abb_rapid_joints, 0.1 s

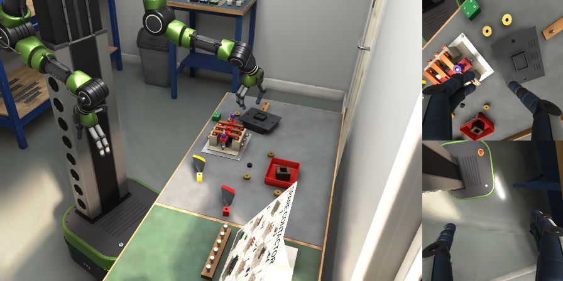R joints -7 -31 106 6 -112 11, 175 -201 888, 4 -1 -100, 100 -5 4, 126, tips 0 -75 146, 12 74 147, -12 74 147. L joints 16 1 81 -33 -58 -119, 472 384 896, 0 -2 -100, 43 90 -2, 58, tips 0 37 146, 12 -39 147, -12 -37 147. Torso joints 840. Base. Camera 1189 -873 1732, -48 66 -58, 80 60 2
T_ROB_R: MoveAbsJ [-7.0,-31.4,105.9,5.9,-111.5,10.5], vmax, fine, tool0;
T_ROB_R: g_MoveTo 126.1;
T_ROB_R: Set_thumb [0.0,-74.9,145.6];
T_ROB_R: Set_index [11.5,73.7,146.7];
T_ROB_R: Set_middle [-11.5,73.7,146.7];
T_ROB_L: MoveAbsJ [16.2,0.8,81.0,-33.1,-58.4,-119.4], vmax, fine, tool0;
T_ROB_L: g_MoveTo 57.9;
T_ROB_L: Set_thumb [0.0,37.3,145.7];
T_ROB_L: Set_index [11.5,-38.5,146.9];
T_ROB_L: Set_middle [-11.5,-37.0,146.9];
Set_torso [839.7];
Set_base [0.0,0.0,0.0];

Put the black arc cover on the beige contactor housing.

T_ROB_R: Set_index [11.5,73.6,146.8];
T_ROB_R: Set_middle [-11.5,73.6,146.8];
T_ROB_L: MoveAbsJ [22.1,10.3,65.8,-39.4,-63.8,-100.7], vmax, fine, tool0;
T_ROB_L: g_MoveTo 52.9;
T_ROB_L: Set_thumb [0.0,35.0,145.7];
T_ROB_L: Set_index [11.5,-35.5,146.9];
T_ROB_L: Set_middle [-11.5,-33.6,146.9];
Set_base [0.0,0.1,0.0];
